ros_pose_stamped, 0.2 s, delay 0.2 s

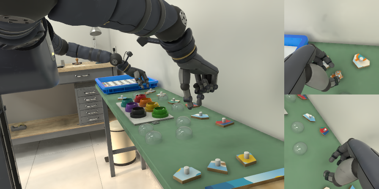R 471 -310 138, 0 0 -100, 91 42 0, 12, tips 15 28 124, 15 66 125, 7 44 74, -10 41 66, -21 39 60. L 565 420 52, 23 -45 -86, -89 -46 0, 12, tips 15 -27 125, 15 -66 125, 6 -43 75, -10 -41 66, -22 -40 59. Base. Camera 179 -829 301, 27 94 -22, 95 -30 -8
right_pose: {position: {x: 0.4706, y: -0.3098, z: 0.1376}, orientation: {x: 0.537, y: 0.844, z: -0.002, w: 0.000}}
right_gripper: {position: 0.0122}
right_thumb: {thumb_x: 0.0149, thumb_y: 0.0276, thumb_z: 0.1242}
right_index: {index_x: 0.0150, index_y: 0.0659, index_z: 0.1255}
right_middle: {middle_x: 0.0067, middle_y: 0.0437, middle_z: 0.0743}
right_ring: {ring_x: -0.0100, ring_y: 0.0406, ring_z: 0.0663}
right_little: {little_x: -0.0211, little_y: 0.0389, little_z: 0.0597}
left_pose: {position: {x: 0.5648, y: 0.4195, z: 0.0520}, orientation: {x: 0.825, y: -0.501, z: 0.221, w: 0.136}}
left_gripper: {position: 0.0123}
left_thumb: {thumb_x: 0.0149, thumb_y: -0.0273, thumb_z: 0.1247}
left_index: {index_x: 0.0153, index_y: -0.0660, index_z: 0.1254}
left_middle: {middle_x: 0.0064, middle_y: -0.0432, middle_z: 0.0747}
left_ring: {ring_x: -0.0095, ring_y: -0.0405, ring_z: 0.0656}
left_little: {little_x: -0.0217, little_y: -0.0395, little_z: 0.0591}
base: {forward: 0.0000, left: 0.0000, turn_left: 0.000}

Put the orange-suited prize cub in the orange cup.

right_pose: {position: {x: 0.4706, y: -0.3100, z: 0.1375}, orientation: {x: 0.537, y: 0.844, z: -0.002, w: 0.000}}
right_gripper: {position: 0.0127}
right_thumb: {thumb_x: 0.0152, thumb_y: 0.0279, thumb_z: 0.1246}
right_index: {index_x: 0.0150, index_y: 0.0660, index_z: 0.1254}
right_middle: {middle_x: 0.0066, middle_y: 0.0437, middle_z: 0.0745}
right_ring: {ring_x: -0.0101, ring_y: 0.0407, ring_z: 0.0665}
right_little: {little_x: -0.0208, little_y: 0.0388, little_z: 0.0596}
left_pose: {position: {x: 0.5646, y: 0.4207, z: 0.0260}, orientation: {x: 0.825, y: -0.502, z: 0.221, w: 0.136}}
left_gripper: {position: 0.0121}
left_thumb: {thumb_x: 0.0148, thumb_y: -0.0269, thumb_z: 0.1246}
left_index: {index_x: 0.0150, index_y: -0.0665, index_z: 0.1258}
left_middle: {middle_x: 0.0055, middle_y: -0.0432, middle_z: 0.0743}
left_ring: {ring_x: -0.0095, ring_y: -0.0407, ring_z: 0.0656}
left_little: {little_x: -0.0214, little_y: -0.0392, little_z: 0.0587}
